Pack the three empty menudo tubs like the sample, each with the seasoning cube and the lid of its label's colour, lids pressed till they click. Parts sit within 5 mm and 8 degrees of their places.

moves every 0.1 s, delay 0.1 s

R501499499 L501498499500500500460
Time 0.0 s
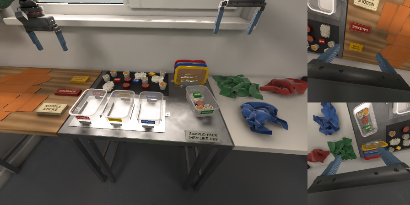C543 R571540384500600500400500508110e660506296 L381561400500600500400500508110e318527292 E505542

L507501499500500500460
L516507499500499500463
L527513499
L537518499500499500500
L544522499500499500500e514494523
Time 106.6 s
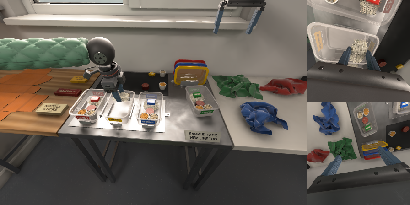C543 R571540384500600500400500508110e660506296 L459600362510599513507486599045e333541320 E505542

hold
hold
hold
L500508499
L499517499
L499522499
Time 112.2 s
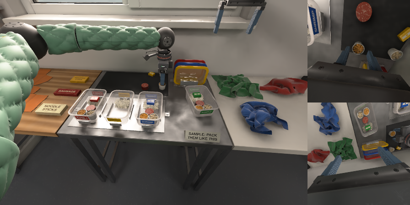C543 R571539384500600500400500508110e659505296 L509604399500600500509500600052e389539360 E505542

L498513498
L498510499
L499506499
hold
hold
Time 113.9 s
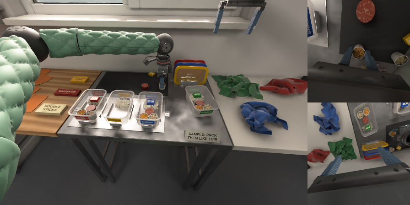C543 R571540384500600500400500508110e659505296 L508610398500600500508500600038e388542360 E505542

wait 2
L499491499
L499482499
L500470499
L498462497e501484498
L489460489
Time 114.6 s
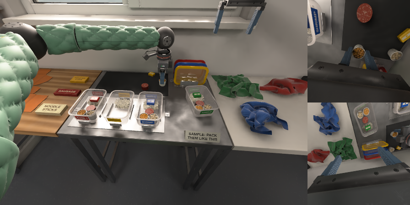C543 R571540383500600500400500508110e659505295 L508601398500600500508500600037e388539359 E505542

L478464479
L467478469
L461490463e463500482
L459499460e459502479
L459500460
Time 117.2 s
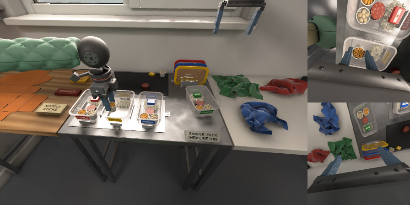C543 R571540384500600500400500508110e660506296 L453597344500600500508500600037e330541317 E505542

L500508499
L500517499
L499522499500501500500
L500520499e500509503
L500516499e501506503
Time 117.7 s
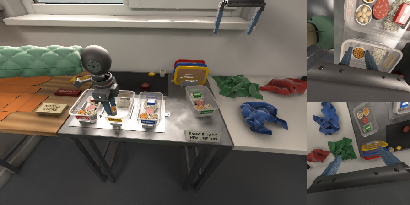C543 R571540384500600500400500508110e660506296 L453605344500600500509500600037e330544317 E505542

L500511499
L500505499
L501501499500500500507
hold
hold
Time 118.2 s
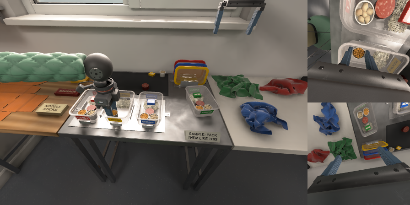C543 R571540384500600500400500508110e660506296 L453609344500600500509501600042e330546317 E505542

L500498499
hold
L500497498494500500500
L500496497488500501500
L501495497484500501500
L501495496482500502500
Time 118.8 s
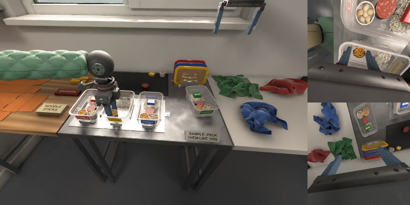C542 R571540384500600500400500508110e660506296 L453608343499599488509512599044e331546319 E505542

L501495496481500502500
L500495496481500502500e511503514
L500495496483500501500e510503512
L501496496487500501500e510501511
L500497497492500501500e507502508
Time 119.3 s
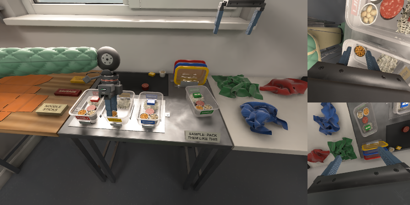C543 R571540384500600500400500508110e660506296 L453606342497590457508543590044e335547324 E505542

hold
L500499499
hold
hold
hold
L500489504
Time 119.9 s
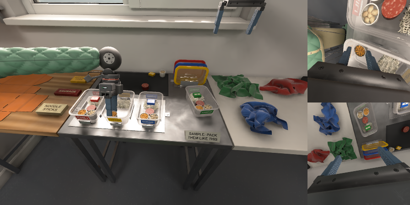C543 R571540384500600500400500508110e660506296 L453606341496588453508547588044e337547325 E505542

L501477511
L503465518501499500500
L505461523501498500500
L512470529503493500500e514485512
L520483533506488500507
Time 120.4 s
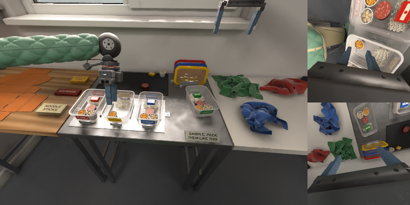C543 R571540384500600500400500508110e660506296 L454594349497589454507546588044e339542327 E505542

L525494535508484500500
L526500533508483500500
L526502533508483500500e519496517
L526502533508483500500e520495517
L526501533508483500500e521495517
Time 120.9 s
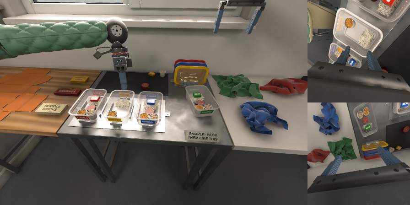C543 R571539384500600500400500508110e660505296 L466590367507593465482536592051e347537334 E505542

L525502533508483500500
L525502534508483500500
L525502534509483500500
L524501534509483500500e523495516
L524501533508483500500e524495516
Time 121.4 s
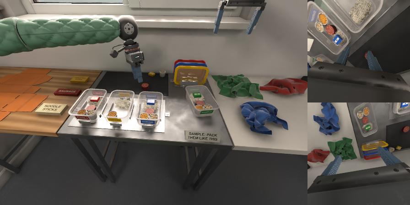C543 R571540384500600500400500508110e660505296 L480592385515597482454523586051e357535341 E505542

L524500533508483500500e525496516
L524501534508483500500e526496516
L523501534509483500500
L523501533509483500500
L523501533508483500500
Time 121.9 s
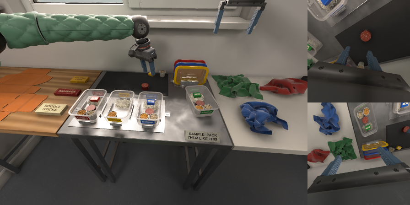C543 R571540384500600500400500508110e660505296 L493593403517599501429511570051e369530348 E505542

L523501534508483500500e533496516
L523501534508483500500
L523501534509483500500
L520508532508485500500
L517516529507487500500e534507515
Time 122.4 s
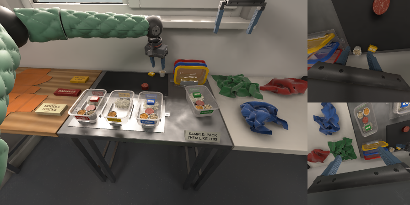C543 R571540384500600500400500508110e659505295 L505594422513597520411503546051e384527355 E505542

L511520521504492500500
L506518511502497500500
L501512504501499500500
hold
hold
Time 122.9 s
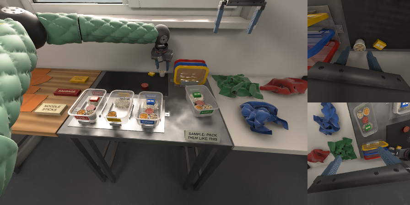C543 R571539383500600500400500508110e659505295 L511603431510596527406500534051e393530359 E505542

hold
hold
hold
L498499499
hold
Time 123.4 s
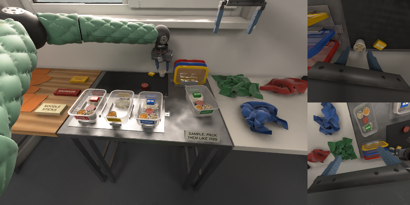C543 R571539383500600500400500508110e659505295 L511603431510596527406500534051e393530360 E505542

L498498499
hold
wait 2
L499505501500500500497
L499512502
L499515503
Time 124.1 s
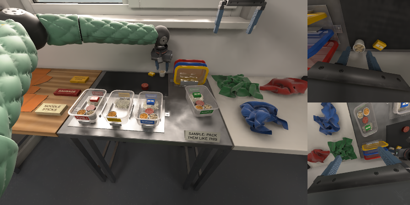C543 R571539383500600500400500508110e659505296 L510605432510596527406500534048e393531360 E505542

L500513503
L500507501e508507504
hold
hold
L499499499500500500497
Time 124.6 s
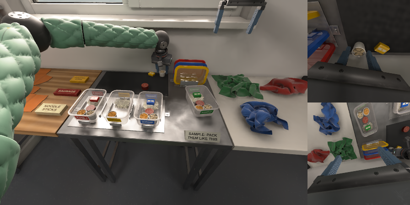C543 R571539383500600500400500508110e659505295 L511609433510596527406500534048e394533360 E505542

L499499499
L499499499500500500497
hold
L499498499500500500497
hold
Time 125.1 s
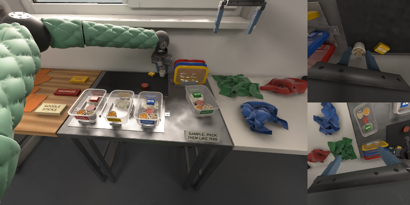C543 R571539383500600500400500508110e659505295 L511609433510596527406500534039e394533361 E505542

L499498499500500500497
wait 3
L498492497
L497484495
L496473492
L496466488e496488496
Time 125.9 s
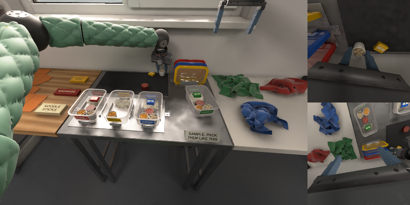C543 R571539383500600500400500508110e659505295 L510607432510596527406500534038e393532360 E505542

L492460481500503499500e490484493
L487461473500507500500
L481474465500512500500
L478488459500517500500
L477498458500519500500e466506485
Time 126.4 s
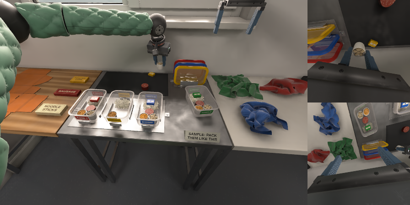C543 R571540383500600500400500508110e659505296 L505590421513596527410500543038e383524354 E505542

L476500456500520500500e466508484
L477499456499519500500e468509484
L477499456499519500500e468510483
L478499457499519500500e468510482
L477499456500519500500e469511481
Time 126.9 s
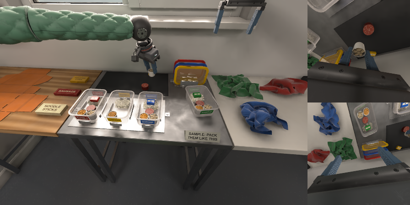C543 R571540384500600500400500508110e660505296 L494589399521596521430500571038e364526344 E505542

L477499456500519500500e469511480
L476500457499519500500e471512480
L476500457499519500500e474512480
L476499456499519500500e473511478
L477499456500519500500e474511477
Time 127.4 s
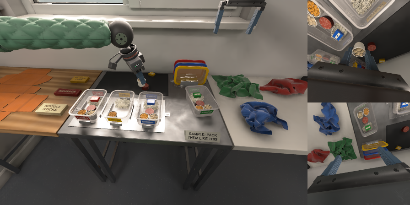C543 R571540384500600500400500508110e660506296 L482590376527596513458500591038e347530332 E505542

L477499456500520500500e476511477
L477499456499519500500e476510476
L477499457499519500500
L477504458499518501500
L480509462500516501500
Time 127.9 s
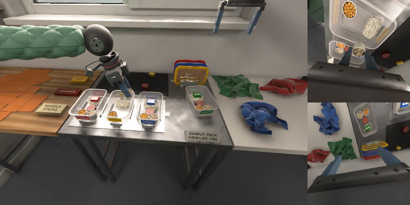C543 R571540384500600500400500508110e660506296 L470589354530595503492500600038e332535318 E505542

L488516476500510500500
L495519489499505500500
L499513497
hold
hold
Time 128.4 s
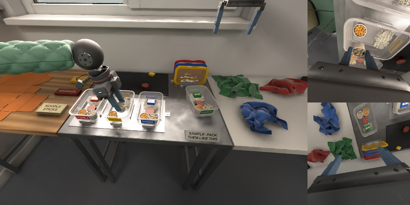C542 R571540384500600500400500508110e660506296 L464597343529596497509500600038e326541311 E505542

hold
hold
L500499499
L501499499
hold
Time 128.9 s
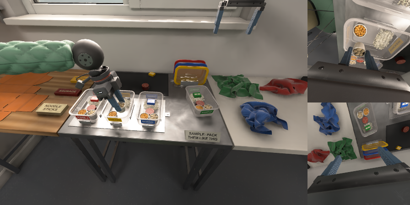C542 R571540384500600500400500508110e660506296 L464597343529596497509500600038e326541311 E505542

L501499499
hold
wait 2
L501508499501500500500e501501503
L501517498
L501521498
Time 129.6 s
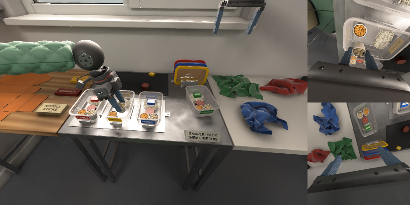C542 R571540384500600500400500508110e660506296 L464598343529596497509500600038e327541312 E505542

L500521499
L500516500
L500511499
hold
L500500499500500500506
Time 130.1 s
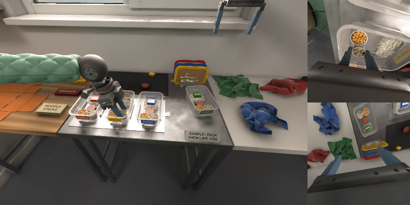C543 R571540384500600500400500508110e660506296 L464608343529596498509500600038e327545313 E505542

hold
L500499499
hold
L501499499499500501500
L500498498496501503500
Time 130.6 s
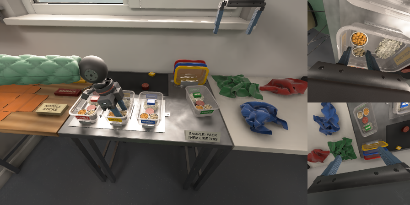C543 R571540384500600500400500508110e660506296 L464609343529596498509500600044e327546313 E505542

L500497498492501506500
L499496498488502509500
L500495497486502510500e521489525
L500495497486502510500
L500495497487502510500
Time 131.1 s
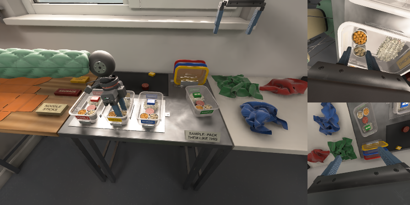C543 R571540384500600500400500508110e660506296 L464608342518597481510517598044e333542320 E505542

L499496496486502510500
L499496496486502510500
L499497497488502509500
L500497497491502507500
L500498497495501504500
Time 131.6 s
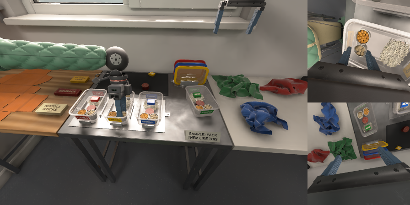C543 R571540384500600500400500508110e660505296 L463606341500591458508542590044e343539331 E505542

hold
L499499499
L499499499500500500500
hold
hold
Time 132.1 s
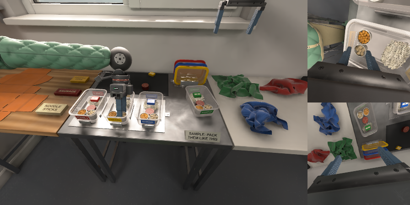C543 R571539384500600500400500508110e660505296 L463606340496589454507547588044e345539333 E505542

L501488505e504495503
L501475512e508489504
L502463520e508484504
L504460526501498500500e510483505
L509471534505492500500
